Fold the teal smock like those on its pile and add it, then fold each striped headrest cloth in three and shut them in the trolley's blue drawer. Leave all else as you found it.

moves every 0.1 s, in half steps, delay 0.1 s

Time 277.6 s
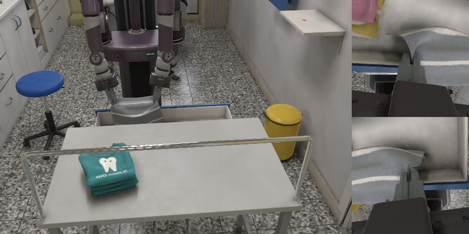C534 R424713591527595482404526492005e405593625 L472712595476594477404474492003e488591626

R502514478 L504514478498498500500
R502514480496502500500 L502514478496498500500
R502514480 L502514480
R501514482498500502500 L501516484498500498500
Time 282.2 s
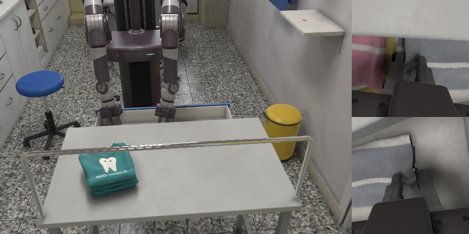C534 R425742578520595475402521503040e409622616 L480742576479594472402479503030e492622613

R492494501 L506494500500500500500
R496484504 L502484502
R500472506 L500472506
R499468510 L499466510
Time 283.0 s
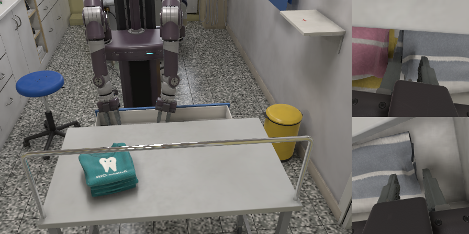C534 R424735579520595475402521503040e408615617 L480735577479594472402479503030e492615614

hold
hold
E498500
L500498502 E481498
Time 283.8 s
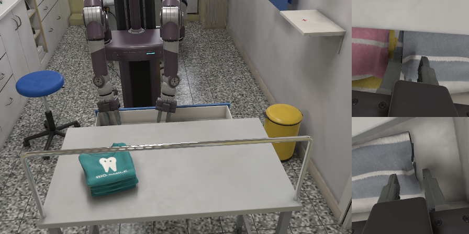C534 R424735579520595475402521503040e408615617 L480735577479594472402479503030e492615614

hold
hold
hold
hold
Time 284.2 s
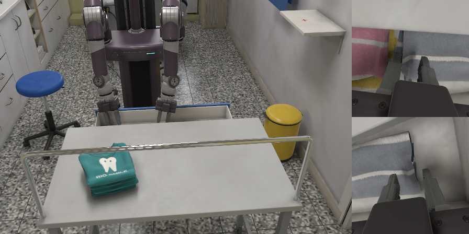C534 R424735579520595475402521503040e408615617 L480735577479594472402479503030e492615614

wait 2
R501486502 L501484504
R499474502499498498500 L504470505501498502500
R497462503 L504458507503498503500
R497458505499498498500 L505454509503498503500
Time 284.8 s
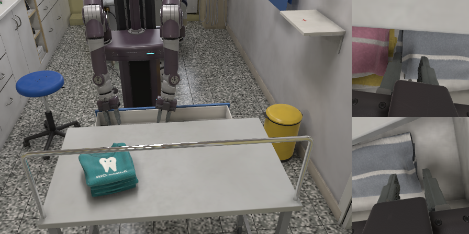C534 R423732579521595475402522502040e407610617 L481731577478594472402478502030e493610615

R497456503499496496500 L505456511503498503500
R495458504499496496506 L506464513503496503500
R493460504501496498500 L510474522503496503500
R490462503502496499506 L515480531502496501500
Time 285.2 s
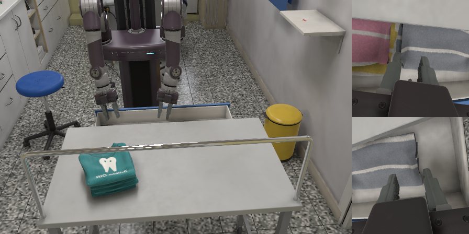C534 R422722579523594475403524500046e405602618 L482722580477594473403476500030e495602617

R484462502504496499500 L519484545504496499500
R480462502503496497506e485462483 L522486556504494499500
R475462501501496498500 L523488562
R473464501502496499506 L523490566502496499500
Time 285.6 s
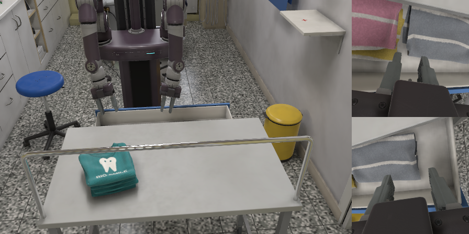C534 R418713579525594477403525497058e402593617 L487719591478594474403476496030e498598624

R471466502502496499500 L519494567504494501500
R469466500502496499506 L513496563504494501500
R468466498502496499500e487482497 L506500559e506494528
R469470500501496498505e489486505 L502502558e503498526
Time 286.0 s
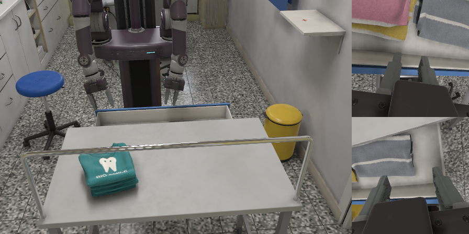C534 R412707579526594479404526495070e397587616 L490718603478594475403475492030e500596632

R471472502501496498500 L502504558502500499500
R474474503502496499507 L501508556
R478476502 L498510546502500499500
R478480502500500500506 L499512534
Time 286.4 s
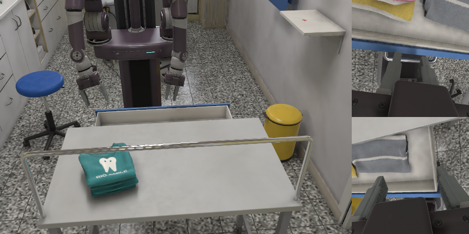C534 R406700579528594481404527492082e393582617 L490720616478595476403476492030e500597639

R478482504 L500520523
R478482504500500500506 L500528515
R482484503 L499536511
R487490504 L500542506
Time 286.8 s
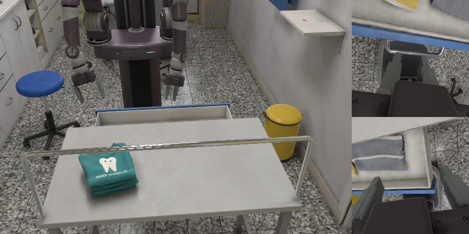C534 R402697580528594481404527492094e390579619 L490725619478595476403476492030e501603637

R492494502 L500540506
L499530504500500500500
L501516504
L501504502500500500500
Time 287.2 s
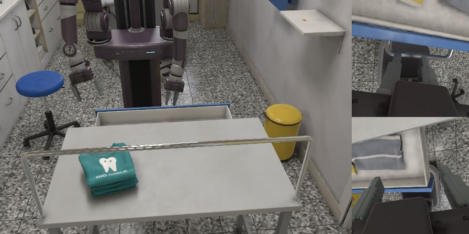C534 R400696580528594481404527492094e390579619 L489733619478595477403476492030e502609633

hold
hold
L501498498e502500493
L500498494498500501500e503500489
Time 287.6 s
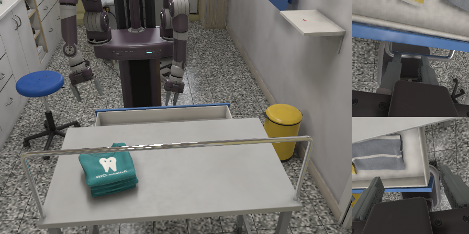C534 R400696580528594481404527492094e390579619 L490733619478595477403476492030e502609632

L501500489e503502487
L501500487e501502487
L502498485498500499500e501500487
L502498485e501500487
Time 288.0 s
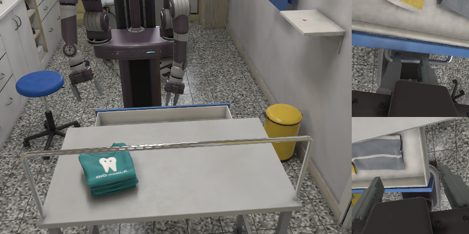C534 R400696580528594481404527492094e390579619 L490733616479595476403476492030e503610629

L501498481496498499500e501502487
L500500479494498500500e501504489
L502500470492498500500e500504494
L504500468492498500500e500504494
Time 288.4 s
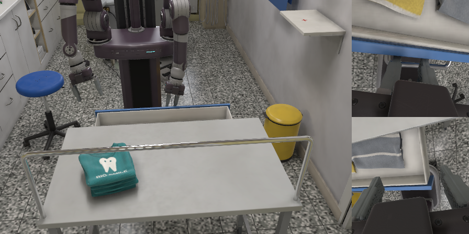C534 R400696580528594481404527492094e390579619 L490733611479594472403476492030e503610627

L504498463492498500500
L504498462492498500500
L503500460491498498500
L503500460493498498500
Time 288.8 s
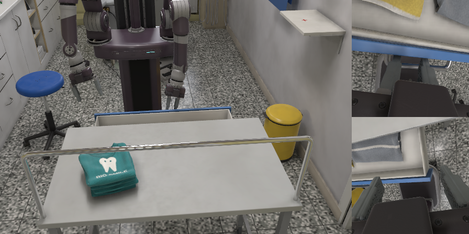C534 R400696580528594481404527492094e390579619 L491733603480592467403476492030e502611625

L503500460494498500500
L503498460492498500500
L504498462492498500500
L504498463492498500500
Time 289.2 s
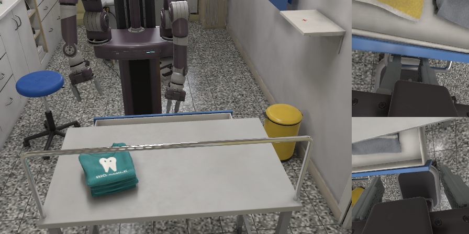C534 R400696580528594481404527492094e390579619 L492734595480590462403476492030e502613624

L505500465491498498500
L504498463491498498500
L504498462494498500500
L504498462494498500500
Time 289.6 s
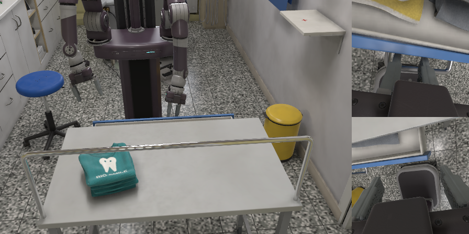C534 R400696580528594481404527492094e390579619 L492734588481589458403476492030e501614622

L504498462494498500500
L502500464492498500500
L503498466491498498500
L504498468493498498500
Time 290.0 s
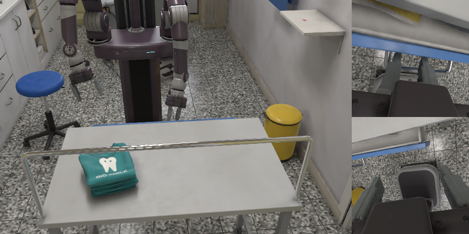C534 R400696580528594481404527492094e390579619 L493734579483587453403476492030e501616621

L502498470494498500500
L503498474492498500500
L503498481
L501498483
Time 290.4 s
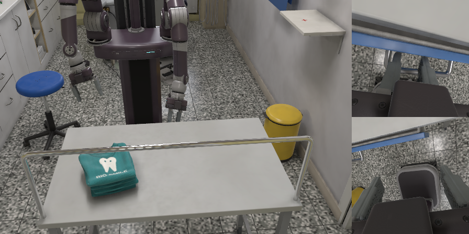C534 R400696580528594481404527492094e390579619 L493734574483585450403476492030e501618620

L502498485498498501500
L503498487
L501498489498500499500
L502498491498500499500
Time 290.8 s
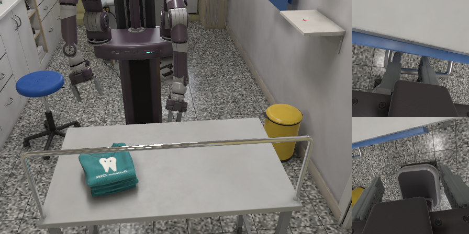C534 R400696580528594481404527492094e390579619 L494734571483584449403476492030e501619619

hold
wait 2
L501498498
L501498496498498501500
L500498494
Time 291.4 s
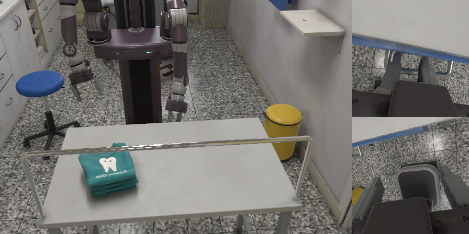C534 R400696580528594481404527492094e390579619 L494734570484584448403476492030e501619619

L501498496498500501500
L501498496
L501498496
L500500494
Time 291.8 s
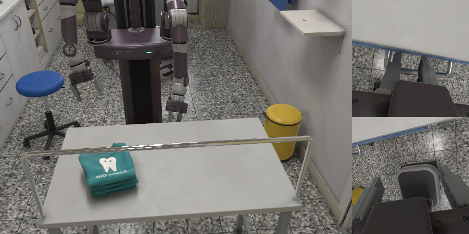C534 R400696580528594481404527492094e390579619 L494734569483584448403476492030e501619618

L501500496498500499500
L501498496
L501498498
hold
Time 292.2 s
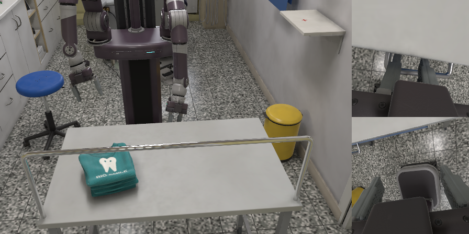C534 R400696580528594481404527492094e390579619 L494734568484583447403476492030e501620618

hold
hold
L500492506501500502500
L500484515502500501500
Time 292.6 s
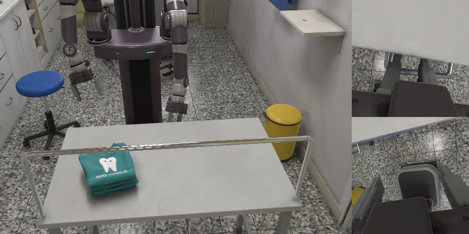C534 R400696580528594481404527492094e390579619 L494733568483583447403476492030e501619618

L501480525504500501500
L500476531504500501500
L500472531504500501500
L502472529506502500509
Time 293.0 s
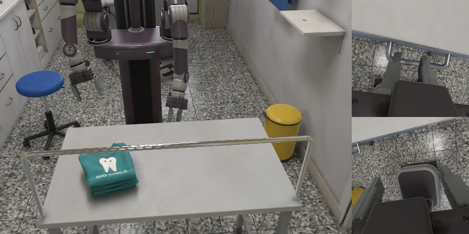C534 R400696580528594481404527492094e390579619 L494728574483585450403476491030e501613621

L504470528508502500500
L506466528511504501514
L510460528511504501500
L514456529511504503509
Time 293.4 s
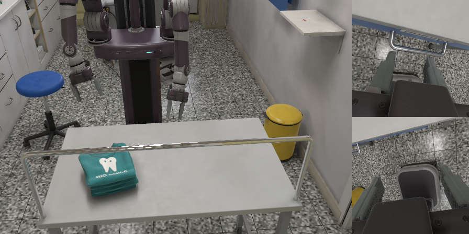C534 R400696580528594481404527492094e390579619 L495721579482588456403476492048e502604623

L516454527511504503500
L517454524511502503509
L517456522513502503500
L518456520513504503510
